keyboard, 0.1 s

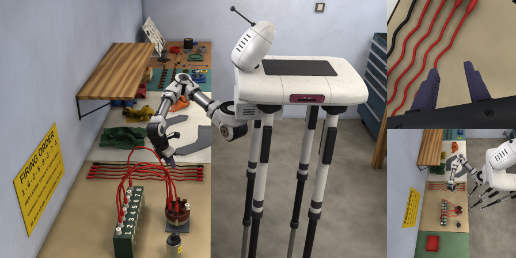R -110 1077 1581, 27 94 22, 66 -2 -75, 36. Base. Camera 1202, 0 49 87, 100 0 0

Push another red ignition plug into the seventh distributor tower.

> d22 f7 w7 i2 e5 l3
